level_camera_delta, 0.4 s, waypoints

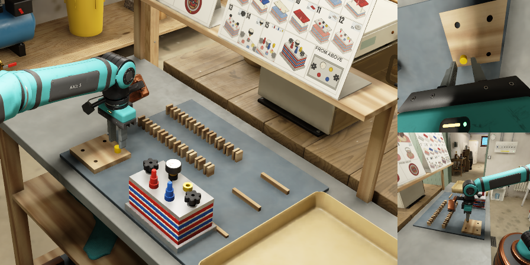R -175 1079 1526, 0 100 0, -71 0 71, 33. Base. Camera 1146, 3 56 83, 100 -5 0

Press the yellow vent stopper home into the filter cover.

R501507500 B500500500
